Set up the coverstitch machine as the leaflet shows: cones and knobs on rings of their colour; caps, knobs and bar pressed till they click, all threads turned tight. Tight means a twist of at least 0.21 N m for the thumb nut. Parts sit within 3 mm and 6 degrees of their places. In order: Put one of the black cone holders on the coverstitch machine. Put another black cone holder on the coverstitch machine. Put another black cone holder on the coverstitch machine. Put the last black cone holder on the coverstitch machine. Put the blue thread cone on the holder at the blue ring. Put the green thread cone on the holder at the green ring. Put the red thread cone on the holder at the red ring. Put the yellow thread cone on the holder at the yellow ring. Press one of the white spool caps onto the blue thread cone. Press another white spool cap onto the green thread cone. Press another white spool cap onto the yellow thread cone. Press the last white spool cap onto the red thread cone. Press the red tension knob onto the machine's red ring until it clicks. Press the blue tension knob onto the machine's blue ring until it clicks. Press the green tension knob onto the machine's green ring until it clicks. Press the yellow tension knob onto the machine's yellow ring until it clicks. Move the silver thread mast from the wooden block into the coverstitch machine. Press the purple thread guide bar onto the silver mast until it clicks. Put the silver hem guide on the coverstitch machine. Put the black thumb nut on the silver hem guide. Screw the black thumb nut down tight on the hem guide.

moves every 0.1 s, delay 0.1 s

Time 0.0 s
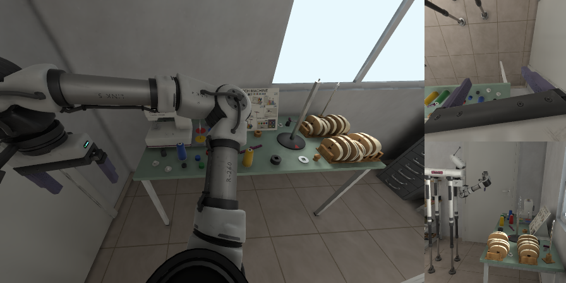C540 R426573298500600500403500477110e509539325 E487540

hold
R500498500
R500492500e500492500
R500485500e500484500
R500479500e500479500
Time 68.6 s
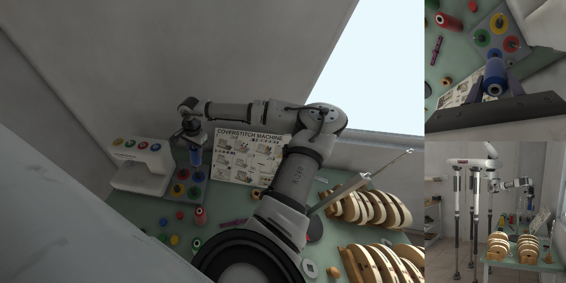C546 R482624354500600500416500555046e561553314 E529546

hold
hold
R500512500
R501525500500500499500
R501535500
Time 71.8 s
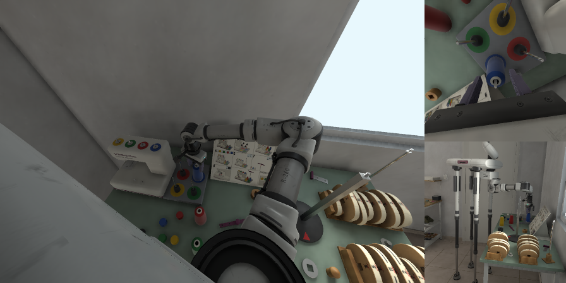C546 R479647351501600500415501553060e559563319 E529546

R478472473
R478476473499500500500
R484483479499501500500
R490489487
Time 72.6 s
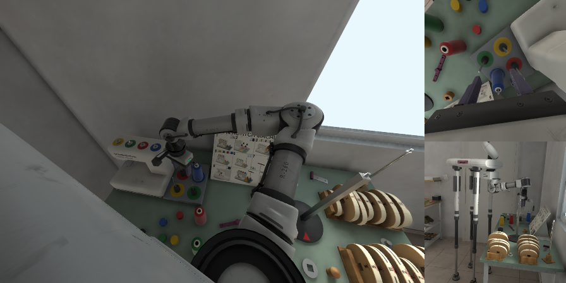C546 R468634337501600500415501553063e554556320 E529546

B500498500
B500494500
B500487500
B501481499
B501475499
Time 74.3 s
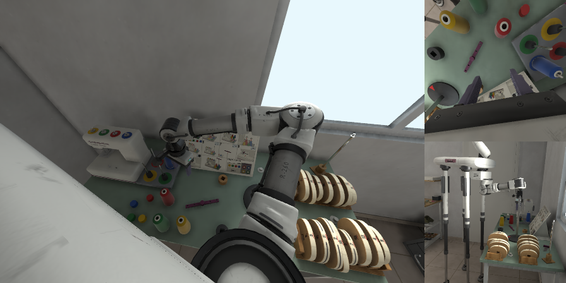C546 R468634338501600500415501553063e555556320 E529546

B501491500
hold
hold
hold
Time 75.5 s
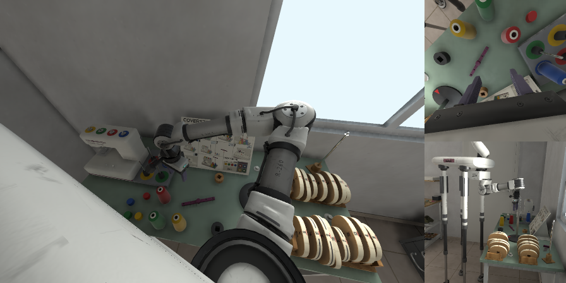C546 R461637328501600500415501553063e547557324 E529546

R472512460
R473514459
R474515460
R476514464
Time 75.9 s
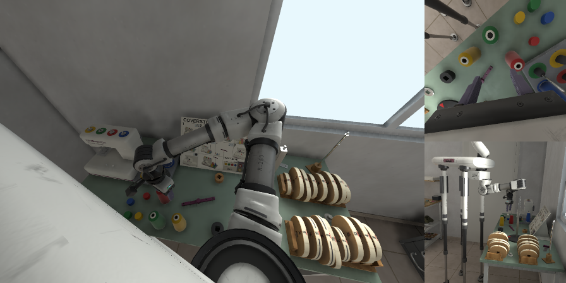C546 R449643310501600500415501553063e530559331 E529546

R479513469
R486511478
R492509487
R496505494
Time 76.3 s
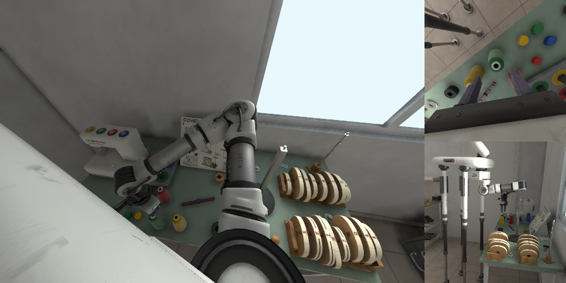C546 R441649299501600500415500553063e519563334 E529546

hold
R500500500
R500500500
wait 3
R499511502500501500500
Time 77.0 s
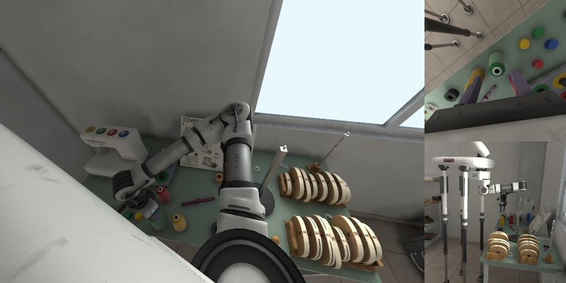C546 R440649298500600500415500553063e518563334 E529546

R497523503
R497532502500501501500
R499535500
R500528500
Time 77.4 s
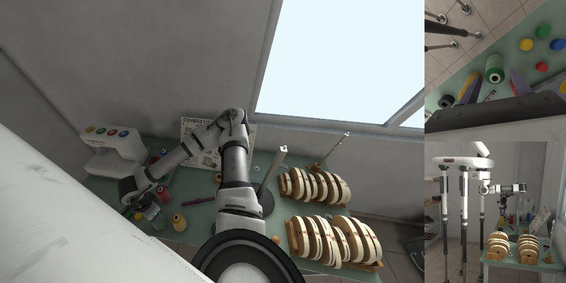C546 R440662299500600500416500555063e515571335 E529546

R500519500
R500510500
hold
hold
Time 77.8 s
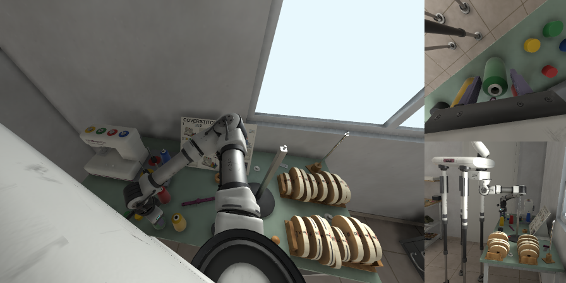C546 R440668299500600500416500555063e514574335 E529546

R500499500500500500476
hold
hold
hold
hold
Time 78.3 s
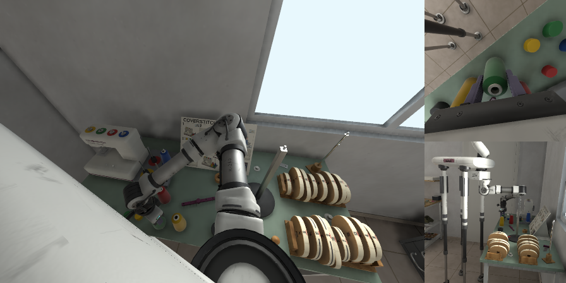C546 R440667299500600500416500555047e515574335 E529546

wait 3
R500489500
R500477500
R500472502
R499472506500501500500
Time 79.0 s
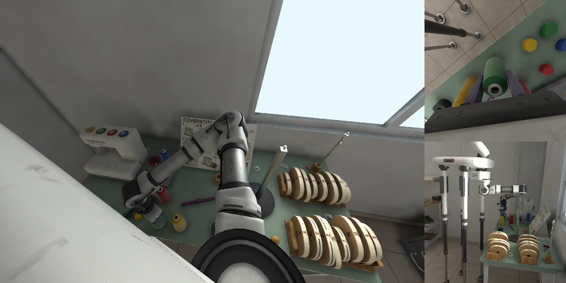C546 R440661299499600500416499555047e516569335 E529546

R497467513
R495460520
R493458526500499499500
R493459531
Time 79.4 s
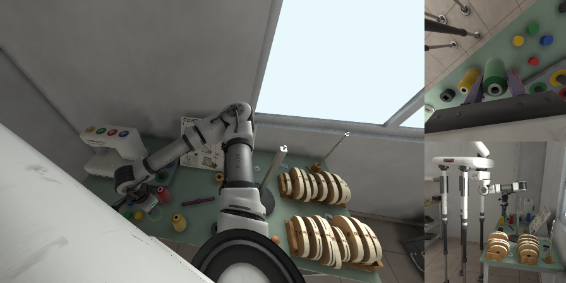C546 R438645305499600500417500555047e520560333 E529546

R493463536500499500500
R493467540
R492472543
R492477546
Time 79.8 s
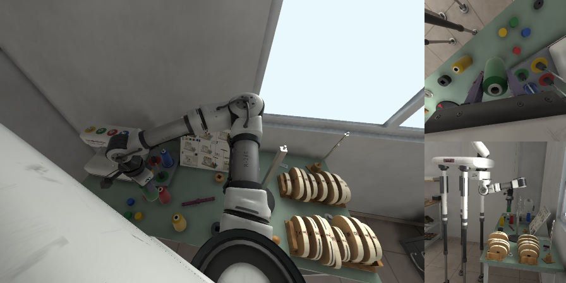C546 R435629321500600500416500554047e523555331 E529546

R491484549
R492490551
R493497549
R494502543
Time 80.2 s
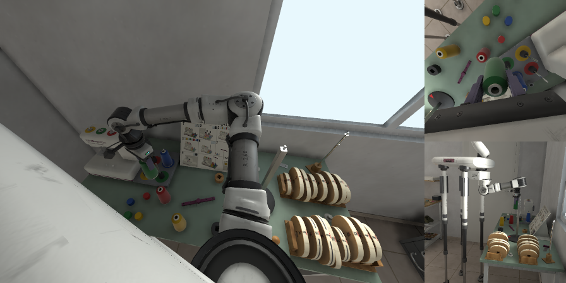C546 R432623343500600499416500554047e520556332 E529546

R496505531
R497505518
R498503509
hold
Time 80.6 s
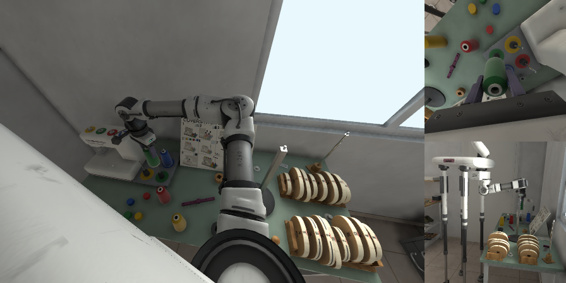C546 R430624354500600499416500554047e517558333 E529546

R500501501
hold
hold
hold
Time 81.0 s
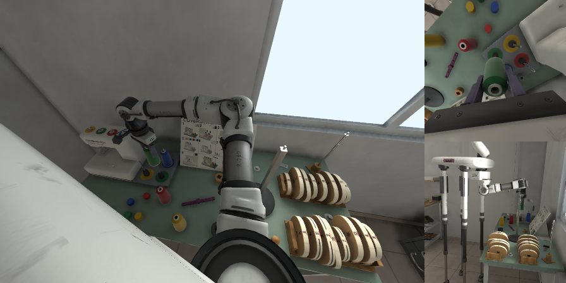C546 R430625355500600500416500554047e517558333 E529546

hold
R500512499
R500525499
R500534500
R500538500
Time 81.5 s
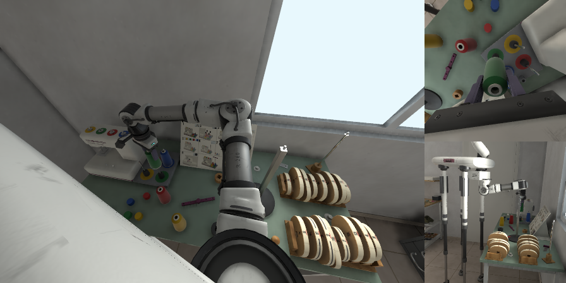C546 R430634355500600500416500554047e517563334 E529546

R500539499
R500536499
R500530500
R500524500
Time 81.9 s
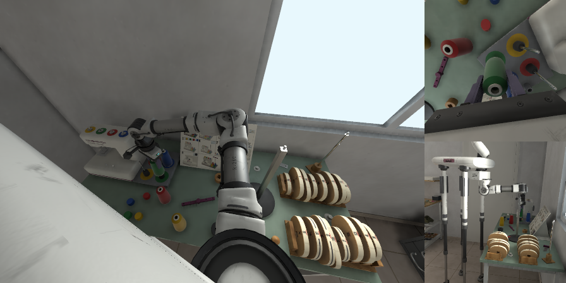C546 R430650355500600500416500554047e515571335 E529546

R500520500
R500518500
R500515500
R500511500
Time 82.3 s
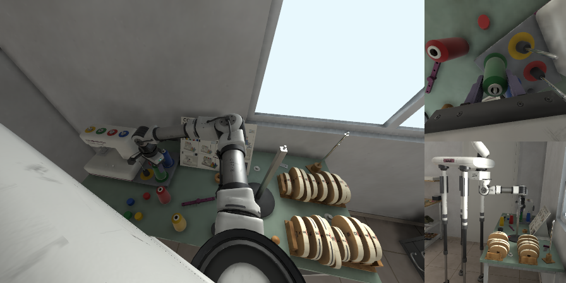C546 R430658355500600500416500554047e515575335 E529546

R500506500
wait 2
R499501499
R499501499500500500514
R499501499
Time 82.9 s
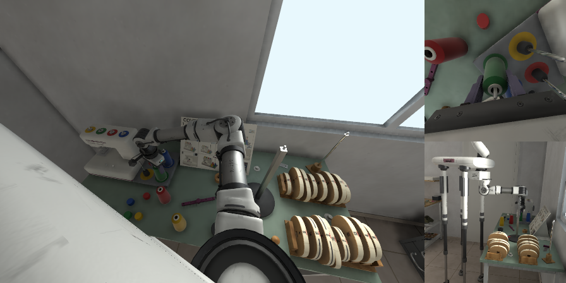C546 R430659355500600500416500554047e514576335 E529546

hold
hold
hold
hold
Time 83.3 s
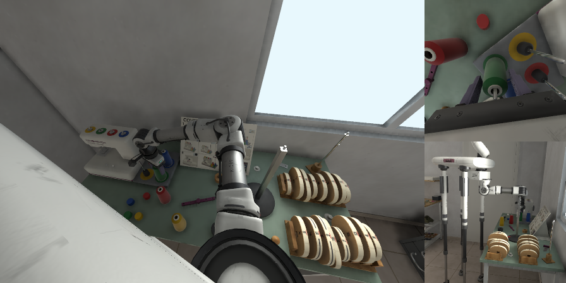C546 R430660355500600500416500554061e514576335 E529546

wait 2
R500487500
R500474500
R500469500502499499500
R501472498503499498503
